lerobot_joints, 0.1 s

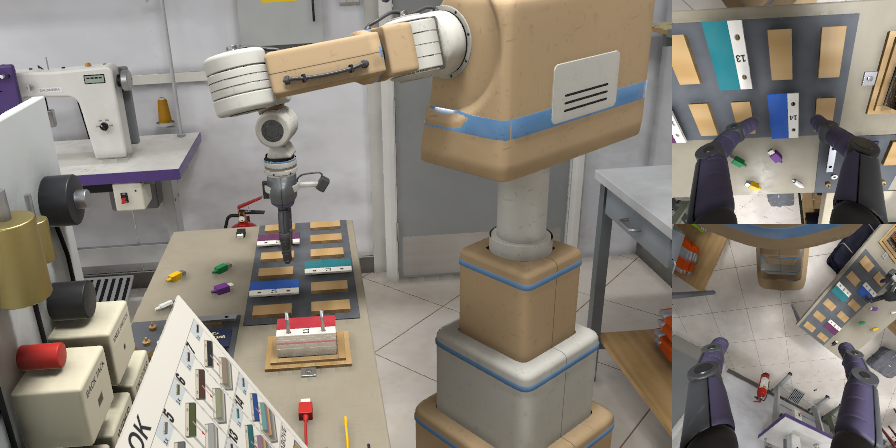R joints 150 -16 -129 51 62 106 -157, 283 30 528, 0 0 -100, 0 100 0, 126, tips 0 -74 146, 0 74 147. L joints 75 85 -91 133 -79 -13 102, 210 433 99, 0 0 -100, -81 58 1, 60, tips 0 39 146, 0 -38 146. Torso joints 611. Base. Camera -803 1058 623, 75 -55 -38, -61 -79 -6
{"right_j1.pos": 149.7, "right_j2.pos": -16.0, "right_j3.pos": -129.0, "right_j4.pos": 50.8, "right_j5.pos": 62.3, "right_j6.pos": 106.1, "right_j7.pos": -157.4, "right_grip.pos": 100, "right_thumb_x.pos": 0.0, "right_thumb_y.pos": -74.4, "right_thumb_z.pos": 146.1, "right_index_x.pos": 0.0, "right_index_y.pos": 73.6, "right_index_z.pos": 146.7, "left_j1.pos": 75.0, "left_j2.pos": 84.8, "left_j3.pos": -91.5, "left_j4.pos": 133.0, "left_j5.pos": -78.9, "left_j6.pos": -12.5, "left_j7.pos": 101.6, "left_grip.pos": 48, "left_thumb_x.pos": 0.0, "left_thumb_y.pos": 38.9, "left_thumb_z.pos": 145.8, "left_index_x.pos": 0.0, "left_index_y.pos": -38.0, "left_index_z.pos": 146.5, "t1.pos": 610.9, "forward.pos": 0.0, "left.pos": 0.0, "turn_left.pos": 0.0}

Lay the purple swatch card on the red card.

{"right_j1.pos": 149.6, "right_j2.pos": -16.1, "right_j3.pos": -129.0, "right_j4.pos": 50.9, "right_j5.pos": 62.3, "right_j6.pos": 106.0, "right_j7.pos": -157.3, "right_grip.pos": 100, "right_thumb_x.pos": 0.0, "right_thumb_y.pos": -74.4, "right_thumb_z.pos": 146.1, "right_index_x.pos": 0.0, "right_index_y.pos": 73.6, "right_index_z.pos": 146.8, "left_j1.pos": 80.8, "left_j2.pos": 71.0, "left_j3.pos": -96.4, "left_j4.pos": 123.6, "left_j5.pos": -78.9, "left_j6.pos": -11.4, "left_j7.pos": 106.2, "left_grip.pos": 48, "left_thumb_x.pos": 0.0, "left_thumb_y.pos": 38.3, "left_thumb_z.pos": 145.8, "left_index_x.pos": 0.0, "left_index_y.pos": -38.4, "left_index_z.pos": 146.5, "t1.pos": 611.3, "forward.pos": 0.0, "left.pos": 0.0, "turn_left.pos": 0.0}
